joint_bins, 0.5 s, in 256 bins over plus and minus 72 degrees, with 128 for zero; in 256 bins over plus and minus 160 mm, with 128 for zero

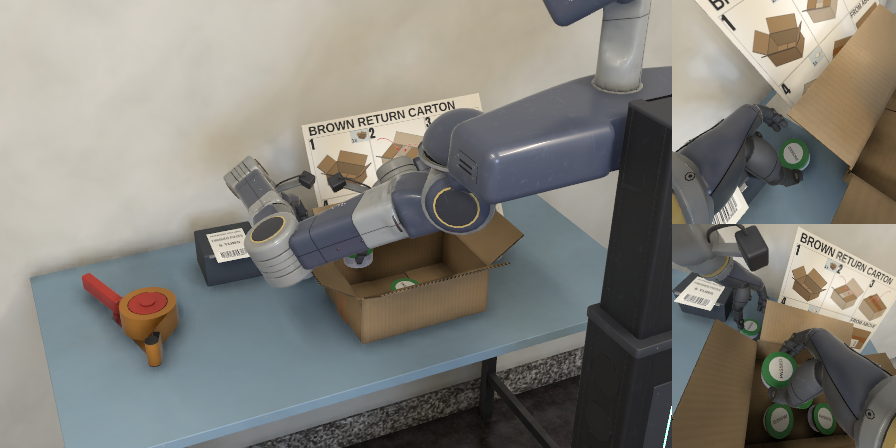R joints -27 72 -84 69 32 -95 120, 429 223 142, 9 23 -97, 93 -36 0, 54, tips 15 12 125, 24 82 125, 6 81 125, -10 43 56, -22 41 51. L joints 52 66 -81 57 98 -58 -33, 593 283 82, -13 -22 -97, -86 52 0, 74, tips 15 -2 124, 24 -91 126, 6 -91 126, -10 -40 66, -21 -39 60. Torso joints 570. Base. Camera -915 816 1053, 80 -33 -51, -39 -92 -2

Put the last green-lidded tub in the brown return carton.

129 123 126 127 123 133 132 105 128 128 128 128 128 128 128 128 128 128 128 128 128 128 128 127 125 129 124 128 129 124 196 128 128 128 128 128 128 128 128 128 128 128 128 128 128 128 128 128 128 128
